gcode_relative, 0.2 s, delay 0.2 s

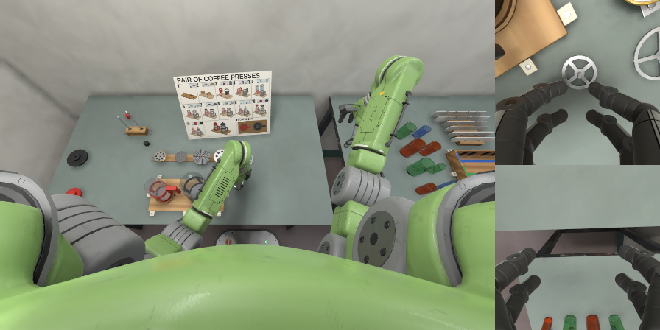R 488 -372 261, 0 0 -100, 100 -1 0, 91, tips 18 -54 147, 18 54 147, -18 53 147, -18 -54 146. L 372 31 66, 0 0 -100, 86 -51 0, 22, tips 19 19 147, 18 -19 147, -18 -19 146, -18 19 147. Base. Head 0 66. Camera 92 -1 857, 41 0 -91, 0 -100 0

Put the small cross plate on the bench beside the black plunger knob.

T1 G91 G1 X0.0 Y0.0 Z0.0 A0.0 B0.0 C0.0 S91.6
T2 G91 G1 X1.1 Y-0.6 Z-13.7 A0.0 B0.0 C0.0 S22.6
